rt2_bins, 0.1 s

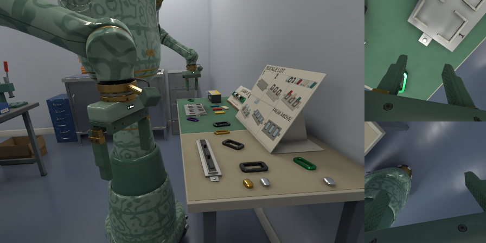R 355 -445 957, 0 0 -100, 0 -100 0, 110. L 96 528 908, 0 -2 -100, -66 -75 1, 52. Base. Camera 618 -733 1156, -41 85 -33, 91 42 -5

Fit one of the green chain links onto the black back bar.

0 128 128 128 128 128 128 0 118 142 123 128 128 128 135 128 128 128
